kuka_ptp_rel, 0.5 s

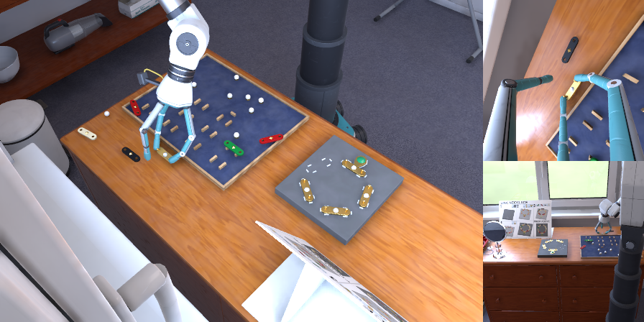R joints -38 79 -22 106 15 -52 -51, 282 -652 28, 17 -45 -88, -31 82 -48, 53, tips 0 -32 199, 29 16 200, -29 16 200. Torso joints 548. Base. Camera 998 -736 837, -58 24 -78, 42 91 -3

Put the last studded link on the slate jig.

PTP_REL {A1 0.29, A2 -0.37, A3 -0.21, A4 -0.04, A5 -0.52, A6 -0.57, A7 -0.08}
GRIP(61.2)
SET_thumb({thumb_x 0.0, thumb_y -4.0, thumb_z 0.0})
SET_index({index_x 8.1, index_y 4.1, index_z 1.3})
SET_middle({middle_x -7.9, middle_y 4.4, middle_z 0.3})
